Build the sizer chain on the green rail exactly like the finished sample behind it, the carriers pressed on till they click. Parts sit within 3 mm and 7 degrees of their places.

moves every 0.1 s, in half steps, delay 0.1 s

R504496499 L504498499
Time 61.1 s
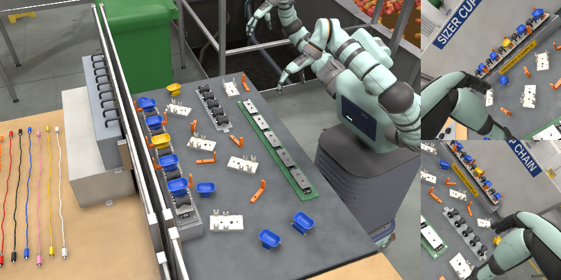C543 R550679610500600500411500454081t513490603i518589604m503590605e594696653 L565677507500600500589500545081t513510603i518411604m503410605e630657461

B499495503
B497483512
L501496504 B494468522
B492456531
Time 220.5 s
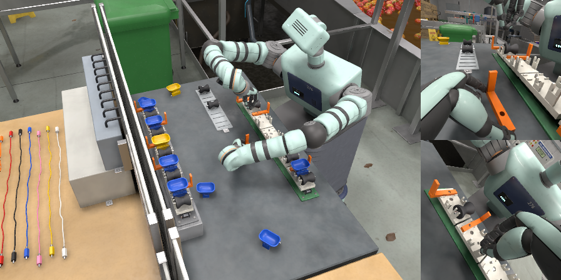C543 R535728545500600500582500558000t513537604i519544606m503542605e501693599 L536756513568564535545501411049t512502605i512418606m505462553e584708480

L502508501
L503510503499500497500
L505510504
L504512501
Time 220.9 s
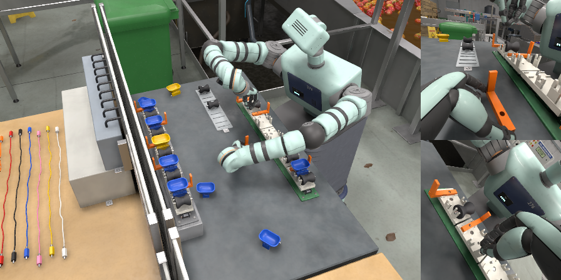C543 R535728545500600500582500558000t513537604i519545606m503542605e501693599 L535758513569563535545499411049t512502605i512418606m505462553e583709481

L504510501
L503504503
hold
hold
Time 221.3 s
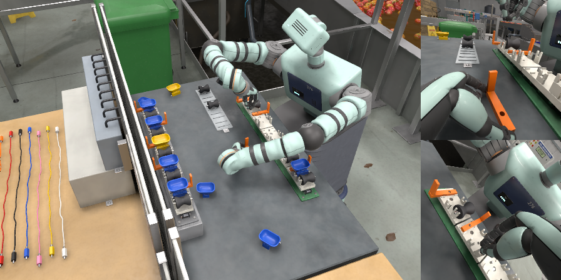C543 R535728545500600500582500558000t513537604i519545606m503542605e501693599 L535760513570563535545499411049t512502605i512418606m505462553e583711481

hold
L504496501t500494501i500506501
Lt501500500i500499500
Lt500501500
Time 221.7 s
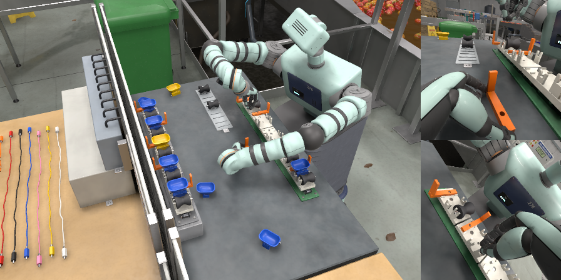C543 R535728545500600500582500558000t513537604i519545606m503542605e501693599 L535760513569563535545499411050t512503605i512418605m505462553e583711481

Lt500501500i500499500
Lt500502500i500499500
L503492503t500502500i500498500
L503476503t500505499i500496499m500501503
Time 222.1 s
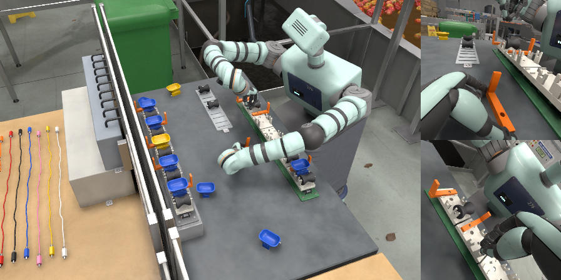C543 R535728545500600500582500558000t513537604i519545606m503542605e501693599 L535759513569563535545499411055t512506604i512415605m505462553e583710481

L504456501t500504499i501497499m500501506
L504436501m500501506
L504422501m500500505
L503416503m500500504
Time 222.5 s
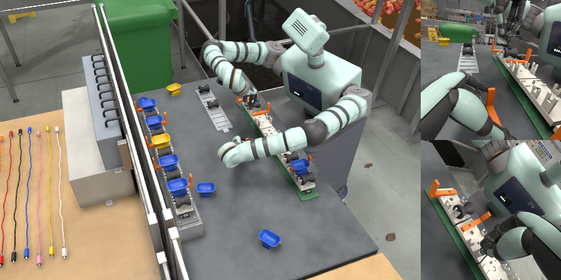C543 R535728545500600500582500558000t513537604i519545606m503542605e501693599 L535747513569563535545499411058t512510603i513414605m505464559e585703481

L503418503
L503432503
L503452503
L504474501
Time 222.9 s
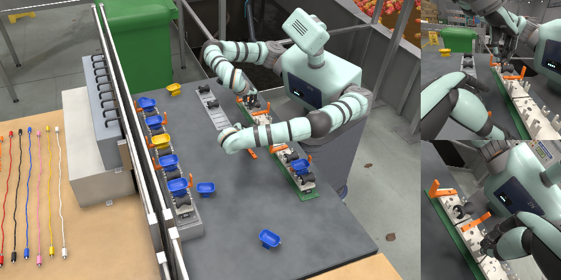C543 R535728545500600500582500558000t513537604i519545606m503542605e501693599 L535733513569563535545499411058t512510603i513414605m505464562e586696482

L504490501
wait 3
Lm500500501
Li501498499m500499510
Li503497500m499488530
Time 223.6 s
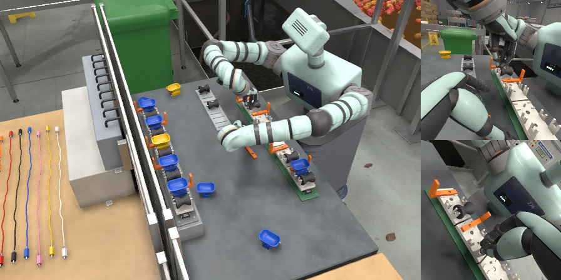C543 R535728545500600500582500558000t513537604i519545606m503542605e501693599 L535732513569563535545499411058t512510603i513414605m505464563e586696482

Lt500501500i504497499m498469539
Li504497500m499452531
Lm500464514
Lm500476501
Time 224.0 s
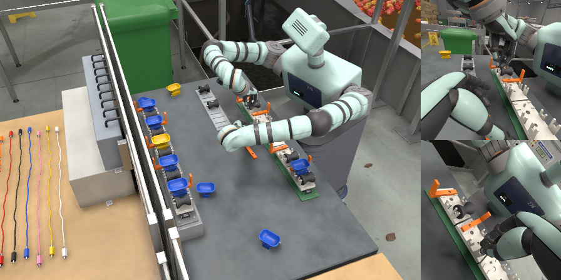C543 R535728545500600500582500558000t513537604i519545606m503542605e501693599 L535732513569563535545499411079t512511603i517410604m503427606e586696482

Lm500489499
hold
R491500507500494500500t500499500i500501501m500503501 Lt500495501i500506501m500508500
R468504518500482500500t499482503i500516503m500517503 Lt500489501i500511501m500512500
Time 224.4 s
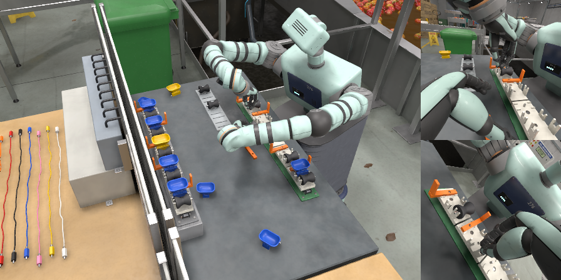C543 R535728545500600500581500558000t513537604i519545606m503542605e501692599 L535732513569563535545499411081t512510603i518413605m503412605e586696482

R442506530500468500500t500464501i502532501m499531502 Lt500486501i500510500m500511500
R422508540500458500500t500461499i499535499m500537499 Lt500487500i500506499m500511500
R414510543499454502500 L497498514499500504500t500488500i500507499m500512500
R411510544499452502500i498511497 L488500534498500512500t500489500i500510500m500511500e487496512
